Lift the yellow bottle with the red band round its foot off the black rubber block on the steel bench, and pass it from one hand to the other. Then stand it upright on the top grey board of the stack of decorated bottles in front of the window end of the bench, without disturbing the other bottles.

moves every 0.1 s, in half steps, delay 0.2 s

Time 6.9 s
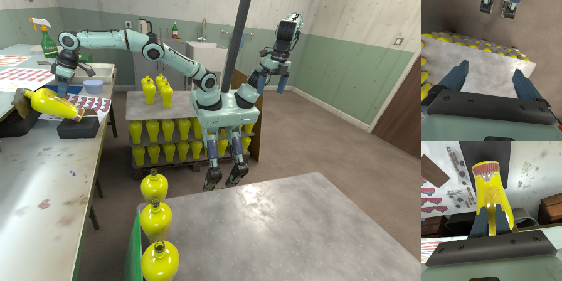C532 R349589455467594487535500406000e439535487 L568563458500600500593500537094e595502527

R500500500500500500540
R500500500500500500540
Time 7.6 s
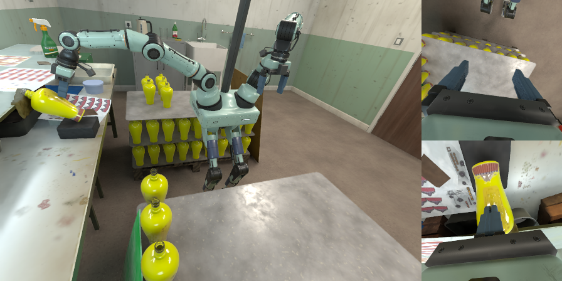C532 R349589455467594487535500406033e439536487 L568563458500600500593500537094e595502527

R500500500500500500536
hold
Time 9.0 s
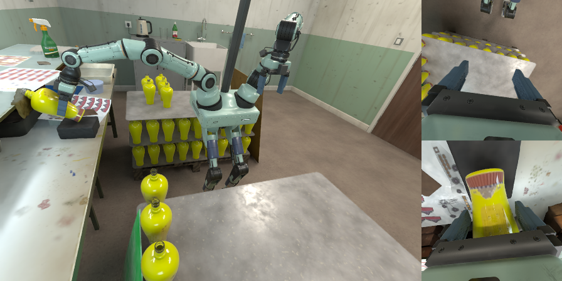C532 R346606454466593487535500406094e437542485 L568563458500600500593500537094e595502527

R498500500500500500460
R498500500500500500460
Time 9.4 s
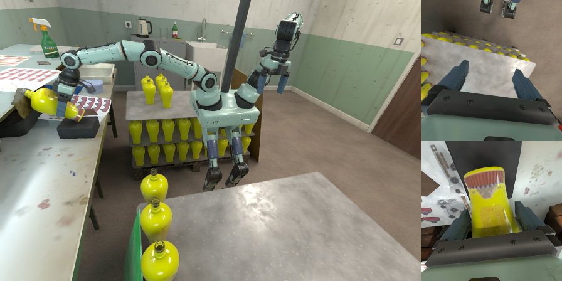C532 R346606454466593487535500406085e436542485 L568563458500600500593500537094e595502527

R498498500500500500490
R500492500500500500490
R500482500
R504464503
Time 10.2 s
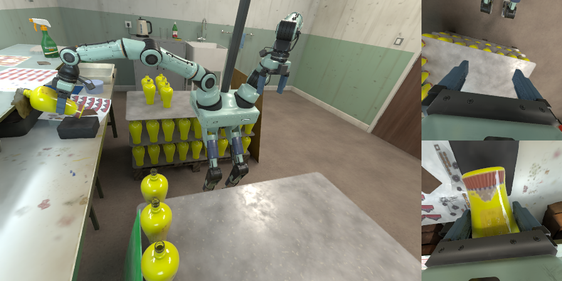C532 R347600454466593487535500406084e437540486 L568563458500600500593500537094e595502527

R507436505
R506458503
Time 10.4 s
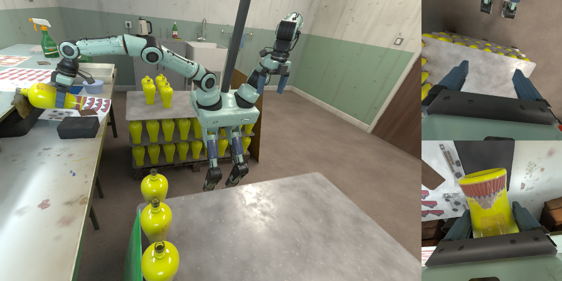C532 R347593454466593487535500406084e438538487 L568563458500600500593500537094e595502527

hold
hold
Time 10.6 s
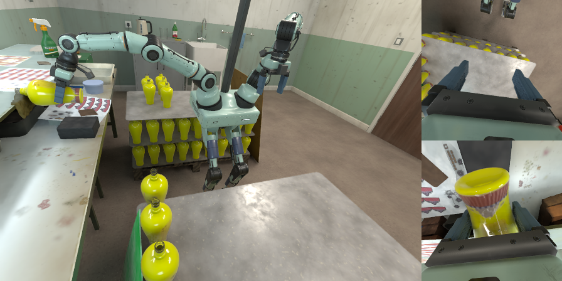C532 R348589455466593487535500406083e438537487 L568563458500600500593500537094e595502527

R500494500
R500496500500500502500
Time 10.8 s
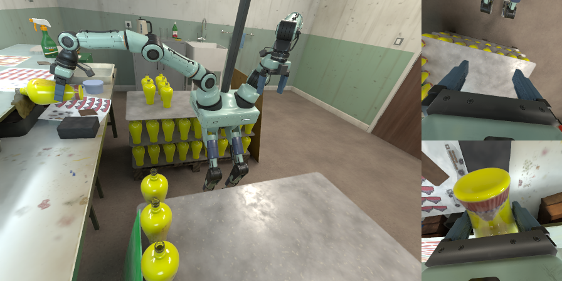C532 R348589455466593487534500406083e439536487 L568563458500600500593500537094e595502527

R500496500
hold
hold
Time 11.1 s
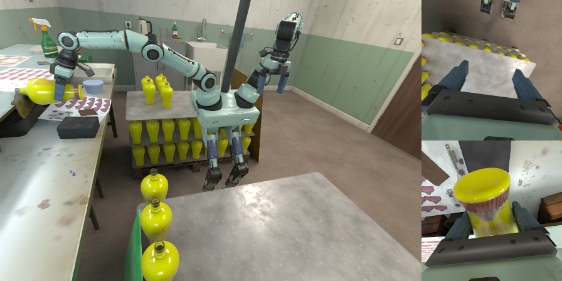C532 R348589455466593487534500406083e439536487 L568563458500600500593500537094e595502527

R500502500497500508500
R500512500494500515500
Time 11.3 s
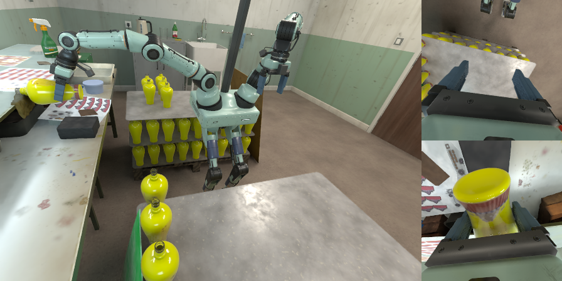C532 R348589455466593487534500406083e439536487 L568563458500600500593500537094e595502527

R498524498490500527500
R498534498487500535500
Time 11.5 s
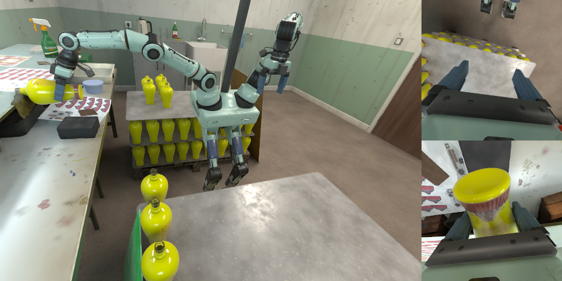C532 R348589455463592486534500406083e440534487 L568563458500600500593500537094e595502527

R496542497485498540500
R494546497484498542500
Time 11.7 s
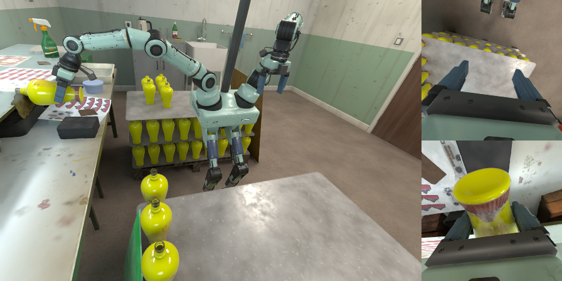C532 R347592454456588484534500406083e444530487 L568563458500600500593500537094e595502527

R492548497484500542500
R490548497484500542500
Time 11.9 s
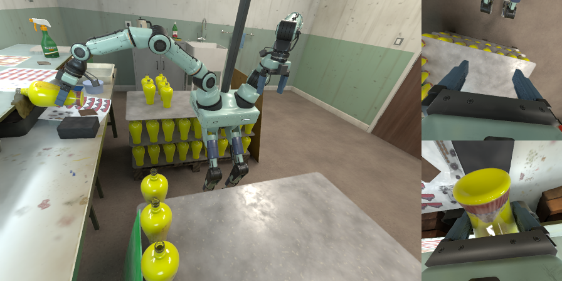C532 R347595454447582480535499406083e447526487 L568563458500600500593500537094e595502527

R488546496487502541500
R486542498487502537500
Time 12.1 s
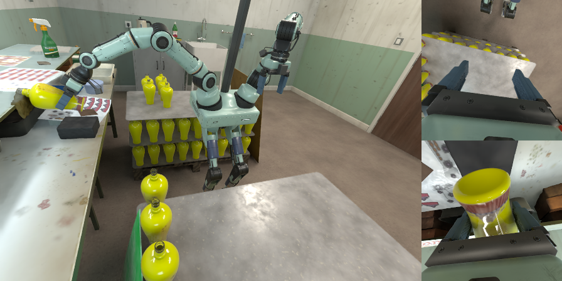C532 R346599453438575476535499406083e448525488 L568563458500600500593500537094e595502527

R488530500490502529500
R490520501493502521511
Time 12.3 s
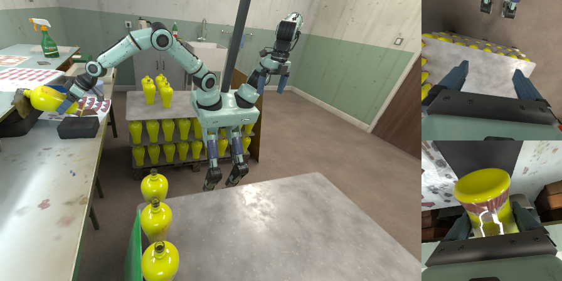C532 R345603453431567474535500406083e446525490 L568563458500600500593500537094e595502527

hold
R500504498497500506500
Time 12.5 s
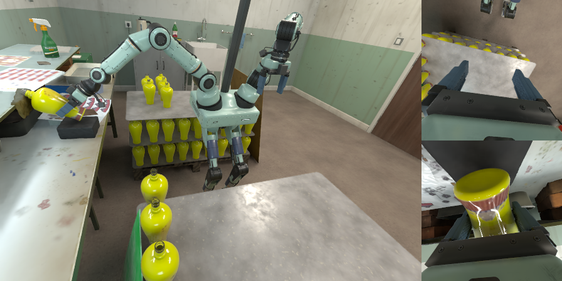C532 R344605453426562473535500406093e443525494 L568563458500600500593500537094e595502527

hold
hold
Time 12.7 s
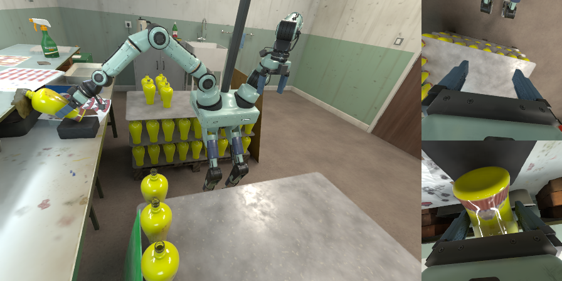C532 R344606453425560473534500406094e442525495 L568563458500600500593500537094e595502527

hold
hold
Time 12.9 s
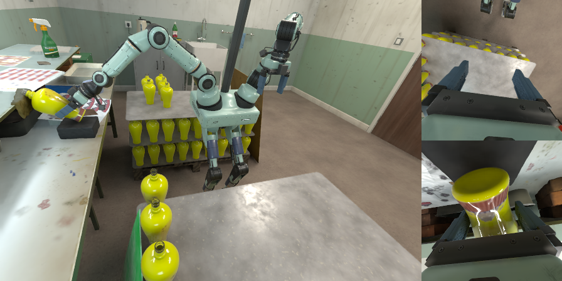C532 R344606453425560472535500406094e442525496 L568563458500600500593500537094e595502527

hold
R496502497499500504500
R492504497497500508500
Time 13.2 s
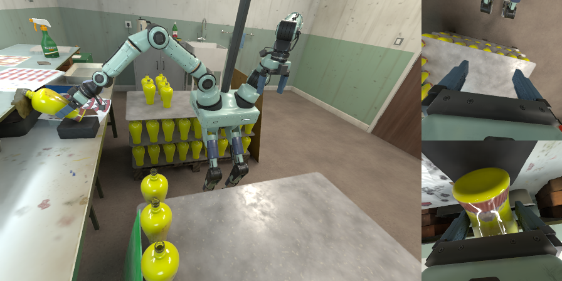C532 R344606453425560472535500406094e442525496 L568563458500600500593500537094e595502527

R486508496496500512500
R485510494494500515500
